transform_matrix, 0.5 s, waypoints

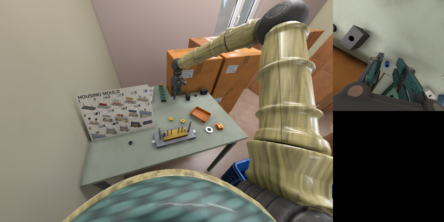R 822 -258 73, -1 0 -100, -31 95 0, 35. Base. Head -13 46. Camera 129 -19 624, 68 -16 -72, -23 -97 0
matrix: -0.950 -0.311 -0.014 0.822 -0.311 0.950 -0.001 -0.258 0.013 0.004 -1.000 0.073; gripper: 0.035
base: 0.000 0.000 0.000
head: -0.228 0.803

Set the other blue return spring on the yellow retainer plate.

matrix: -0.953 -0.302 -0.008 0.824 -0.302 0.953 -0.002 -0.256 0.008 0.001 -1.000 0.026
